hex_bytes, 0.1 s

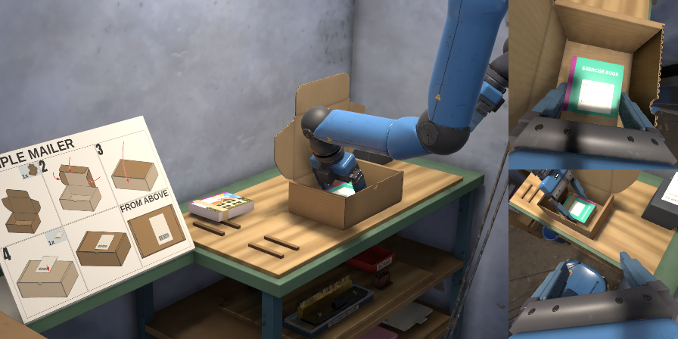R 466 559 1853, -57 82 1, 3 0 100, 94. L 214 708 1816, 33 86 38, 75 0 -66, 91. Base. Camera 1606, 0 34 94, 100 0 0

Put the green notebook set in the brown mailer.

8008008008008008000007E180182C800800800212800800800
